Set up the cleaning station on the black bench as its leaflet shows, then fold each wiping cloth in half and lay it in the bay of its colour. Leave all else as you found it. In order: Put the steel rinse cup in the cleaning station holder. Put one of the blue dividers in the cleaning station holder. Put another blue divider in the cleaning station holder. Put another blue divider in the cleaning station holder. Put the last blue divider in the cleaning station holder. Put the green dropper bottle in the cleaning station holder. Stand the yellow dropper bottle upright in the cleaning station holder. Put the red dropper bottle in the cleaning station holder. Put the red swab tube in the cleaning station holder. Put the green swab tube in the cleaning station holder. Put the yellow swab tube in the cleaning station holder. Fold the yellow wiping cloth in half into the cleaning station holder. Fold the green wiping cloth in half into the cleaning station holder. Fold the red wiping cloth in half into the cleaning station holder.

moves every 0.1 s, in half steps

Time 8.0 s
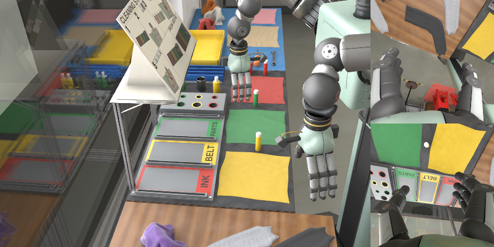C536 R535701577500600500511500401092t500442645i523551646m500551646r477551646e547606645 L567681444499600500483499599126t500576645i523426647m500426647r477426647e641595436

R485544583500506500500t500507499i500495500m500495500r500495500e509536567
R482544585500506500500t500508499i500496500m500496500r500496500e513536567
R485542583500506500500t500509500
R485542583500506500500t500504501i500494500m500494500r500494500
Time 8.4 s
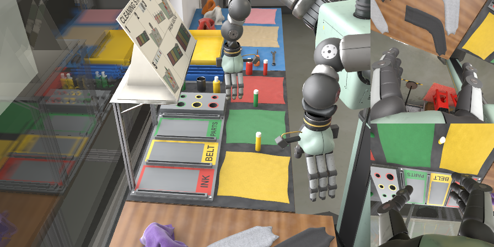C536 R531711595500600499506499400079t500450645i523546646m500546646r477546646e550614660 L566681444499600500483499599126t500576645i523426647m500426647r477426647e641595435

R486544586502506501500t500499500i500499500m500499500r500499500
R486542586502506501500t500501500
R486538586499508502500t500504500i500499500m500499500r500499500e534536559
R488534586499508502500t500503500i500501500m500501500r500501500
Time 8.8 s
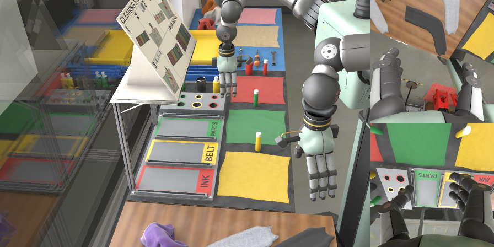C536 R528720614500600499501499400075t500451645i523545646m500545646r477545646e557623674 L566681444499600500483499599126t500576645i523426647m500426647r477426647e641595435

R490530587502508501500
R491528589502510501500
R491526591500510500500t500501500
R491526591500510500500
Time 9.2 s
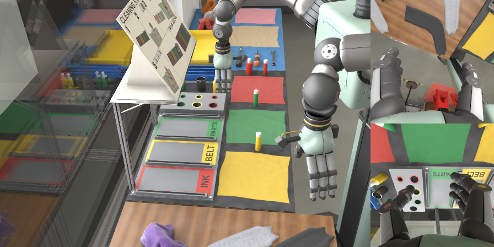C536 R526727633501600499494499400075t500452645i523545646m500545646r477545646e567633687 L567681445499600500483499599126t500576645i523426647m500426647r477426647e641595435

R489526591501512502500e547534537
R489526589501510502500e546528533
R488522588502508501500e538534526
R484520587502508501500e530536520
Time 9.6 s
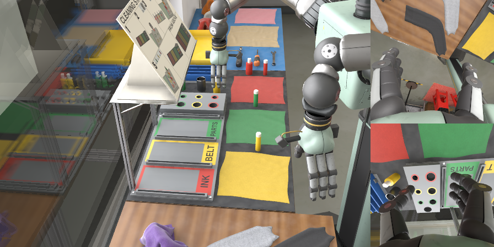C536 R523733653500600499487499401075t500453645i523545646m500545646r477545646e578641695 L567681445499600500483500599126t500576645i523426647m500426647r477426647e641596436

R475516587e522532515
R469510587500502500500e512520508
R466508584
R463506579
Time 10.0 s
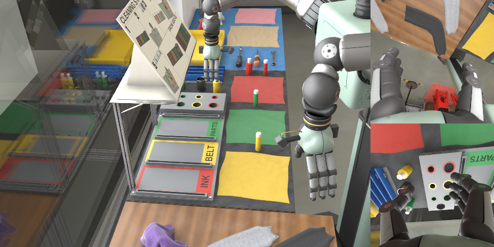C536 R516736672501600499485499401075t500453645i523545646m500545646r477545646e581646697 L566681445499600500483500599126t500576645i523426647m500426647r477426647e641595435

R470504564
R482502545
R492500520
hold
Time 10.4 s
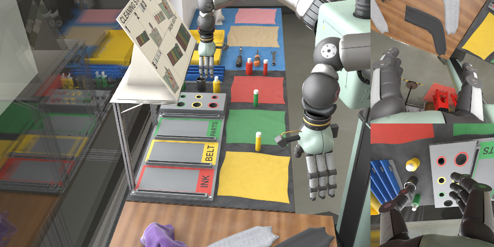C536 R512737680501600499485499401075t500453645i523545646m500545646r477545646e580646696 L566681445499600500483500599126t500576645i523426647m500426647r477426647e641595435

hold
hold
hold
hold
R503496497
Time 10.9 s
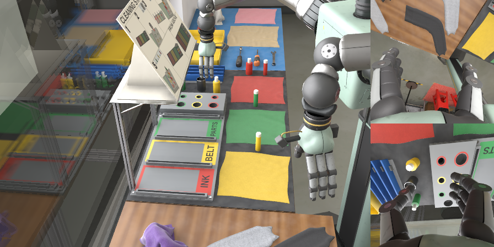C536 R512737680500600500485500401075t500453645i523545646m500545646r477545646e580646696 L566681445499600500483500599126t500576645i523426647m500426647r477426647e641595436

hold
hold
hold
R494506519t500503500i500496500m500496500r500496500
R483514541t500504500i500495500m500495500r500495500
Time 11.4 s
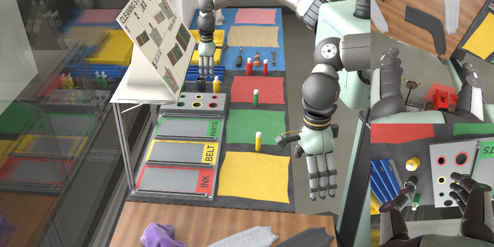C536 R512737681500600500485500401074t500453645i523545646m500545646r477545646e580646696 L567681445499600500483500599126t500576645i523426647m500426647r477426647e641595436

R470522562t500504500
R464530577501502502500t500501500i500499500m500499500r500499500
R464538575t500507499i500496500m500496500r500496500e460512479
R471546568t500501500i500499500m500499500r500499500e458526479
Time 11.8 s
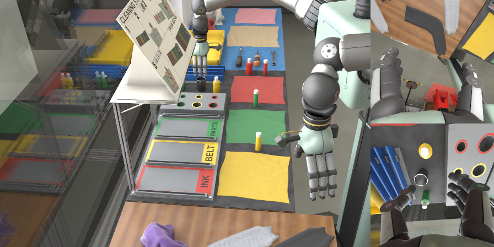C536 R504744697500600500484500401066t500457645i523541646m500541646r477541646e573646693 L566681445499600500483500599126t500576645i523426647m500426647r477426647e641595436

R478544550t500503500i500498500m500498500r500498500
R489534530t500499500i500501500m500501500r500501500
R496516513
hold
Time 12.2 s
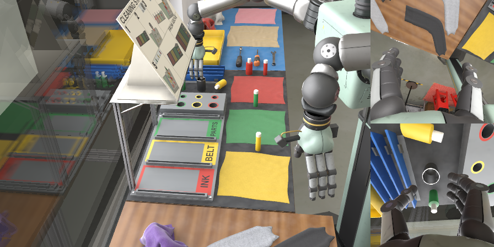C536 R501752705500600500484500401064t500458645i523540646m500540646r477540646e567650690 L566681445499600500483500599126t500576645i523426647m500426647r477426647e641595435

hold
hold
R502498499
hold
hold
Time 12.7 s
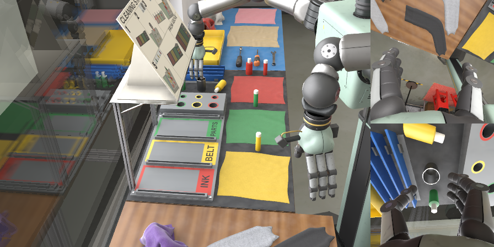C536 R501752705500600500484500401065t500458645i523540646m500540646r477540646e568650690 L566681445499600500483500599126t500576645i523426647m500426647r477426647e641595435

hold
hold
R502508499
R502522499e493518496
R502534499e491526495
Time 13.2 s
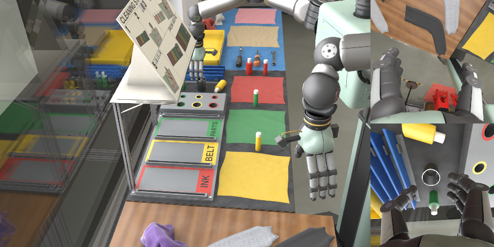C536 R501754705500600500484500401065t500458645i523540646m500540646r477540646e567652689 L567681445499600500483500599126t500576645i523426647m500426647r477426647e641595435

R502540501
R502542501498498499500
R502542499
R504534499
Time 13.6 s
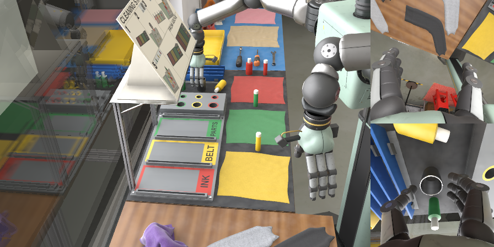C536 R501764705500600500485500401065t500458645i523540646m500540646r477540646e564657687 L566681445499600500483500599126t500576645i523426647m500426647r477426647e641595435

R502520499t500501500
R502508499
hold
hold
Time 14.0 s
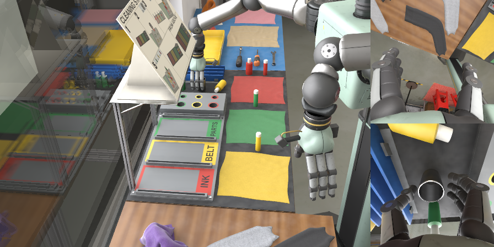C536 R501767705500600500485500401064t500458645i523540646m500540646r477540646e564658687 L567681445499600500483500599126t500576645i523426647m500426647r477426647e641595435

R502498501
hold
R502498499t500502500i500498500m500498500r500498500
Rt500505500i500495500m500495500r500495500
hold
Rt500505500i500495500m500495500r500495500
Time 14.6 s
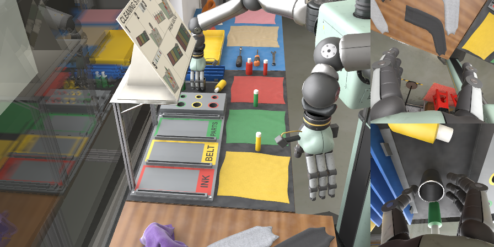C536 R501767705500600500485500401058t500461645i523537646m500537646r477537646e564658687 L566681445499600500483500599126t500576645i523426647m500426647r477426647e641595435

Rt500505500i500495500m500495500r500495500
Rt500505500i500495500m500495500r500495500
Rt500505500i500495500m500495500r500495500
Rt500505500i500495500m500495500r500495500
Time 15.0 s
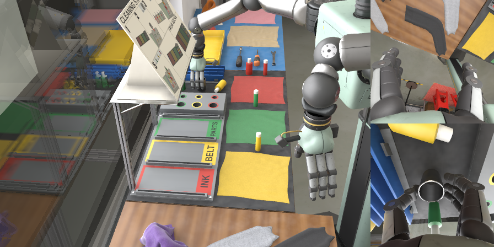C536 R501767705500600500485500401047t500467645i523531646m500531646r477531646e564658687 L566681445499600500483500599126t500576645i523426647m500426647r477426647e641595435

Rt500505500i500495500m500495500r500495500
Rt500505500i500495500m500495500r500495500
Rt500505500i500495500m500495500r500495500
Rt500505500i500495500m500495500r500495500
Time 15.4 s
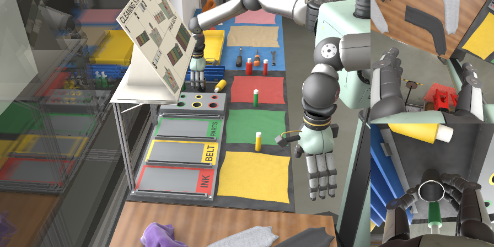C536 R501767705500600500485500401037t500471645i523526647m500526647r477525646e564658687 L566681445499600500483500599126t500576645i523426647m500426647r477426647e641595435

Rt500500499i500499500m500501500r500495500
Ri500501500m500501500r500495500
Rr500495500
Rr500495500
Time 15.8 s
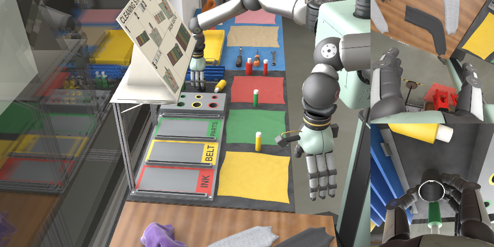C536 R501767705500600500485500401038t500471644i523526647m500526647r477520646e564658687 L566681445499600500483500599126t500576645i523426647m500426647r477426647e641595435

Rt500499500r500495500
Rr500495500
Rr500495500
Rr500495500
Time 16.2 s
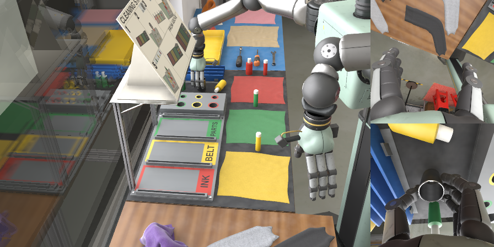C536 R501767705500600500485500401038t500470644i523526647m500526647r477514647e564658687 L566681445499600500483500599126t500576645i523426647m500426647r477426647e641595435

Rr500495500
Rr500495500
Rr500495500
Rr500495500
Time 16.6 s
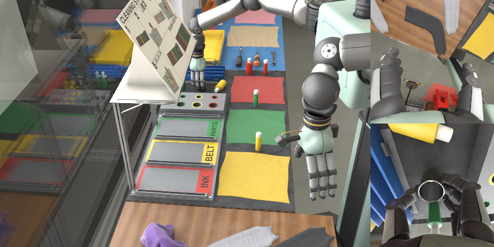C536 R501767705500600500485500401038t500470644i523526647m500526647r477508647e564658687 L566681445499600500483500599126t500576645i523426647m500426647r477426647e641595435

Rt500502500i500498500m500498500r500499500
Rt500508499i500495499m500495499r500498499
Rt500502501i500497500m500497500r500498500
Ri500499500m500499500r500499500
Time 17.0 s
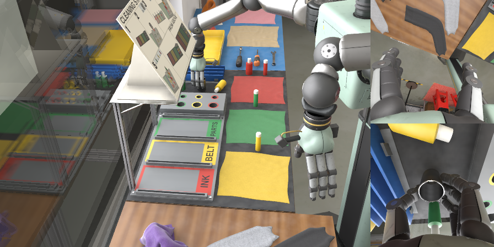C536 R501767705500600500485500401036t500472645i523525647m500525647r477505646e564658687 L566681445499600500483500599126t500576645i523426647m500426647r477426647e641595435

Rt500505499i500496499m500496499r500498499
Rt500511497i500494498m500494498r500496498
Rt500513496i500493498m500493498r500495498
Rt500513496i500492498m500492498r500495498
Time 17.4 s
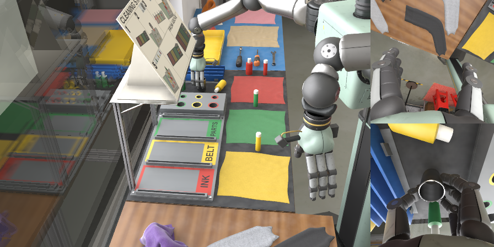C536 R501767705500600500485500401033t500474645i523525647m500525646r477501645e564658687 L566681445499600500483500599126t500576645i523426647m500426647r477426647e641595435

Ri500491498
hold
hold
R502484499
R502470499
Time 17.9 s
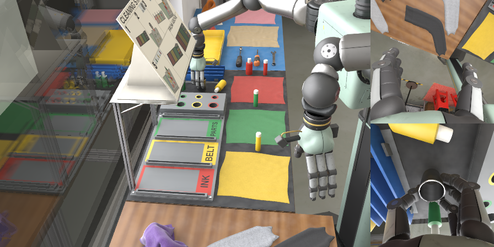C536 R501766705500600500485500401033t500474644i523525647m500525646r477499644e564658687 L566681445499600500483500599126t500576645i523426647m500426647r477426647e641595435

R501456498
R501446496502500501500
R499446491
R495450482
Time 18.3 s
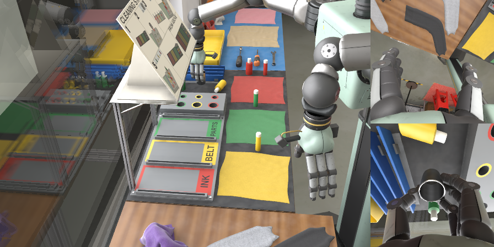C536 R501756704500600500485500401033t500474644i523525647m500525646r477499644e567654689 L567681445499600500483500599126t500576645i523426647m500426647r477426647e641595435

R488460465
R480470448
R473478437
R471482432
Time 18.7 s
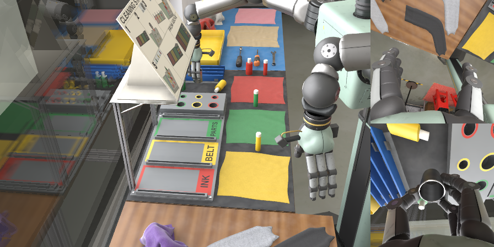C536 R496749694500600501485501401033t500474644i523525647m500525646r477499644e565651688 L566681445499600500483500599126t500576645i523426647m500426647r477426647e641595436

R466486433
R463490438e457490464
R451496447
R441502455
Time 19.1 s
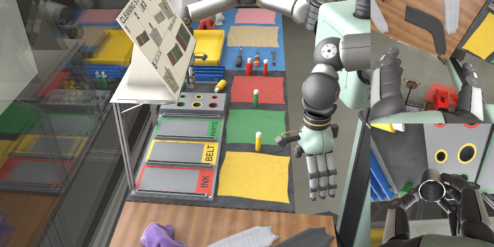C536 R487747681500600501485501401033t500474644i523525647m500525646r477499644e556650680 L567681445499600500483500599126t500576645i523426647m500426647r477426647e641595436

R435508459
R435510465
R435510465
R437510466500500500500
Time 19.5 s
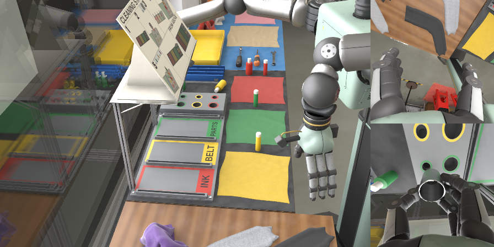C536 R472750674500600501485501401033t500474644i523525647m500525646r477499644e541654663 L566681445499600500483500599126t500576645i523426647m500426647r477426647e641595436

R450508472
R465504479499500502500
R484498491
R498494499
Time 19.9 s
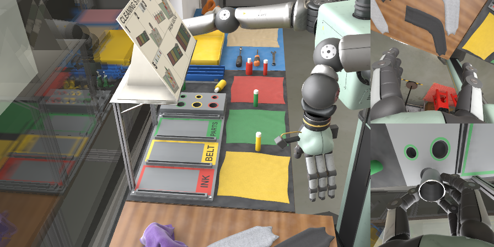C536 R463751669500600500485500401033t500474644i523525647m500525646r477499644e533662643 L566682444499600500483500599126t500576645i523426647m500426647r477426647e641596436

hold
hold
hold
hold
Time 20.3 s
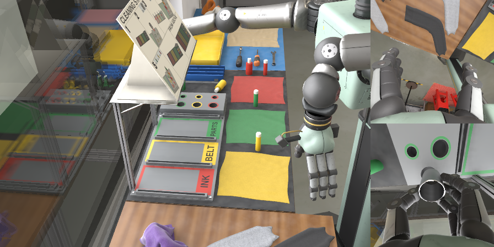C536 R463751669500600500485500401033t500474644i523525647m500525646r477499644e533662643 L567681445499600500483500599126t500576645i523426647m500426647r477426647e641596436

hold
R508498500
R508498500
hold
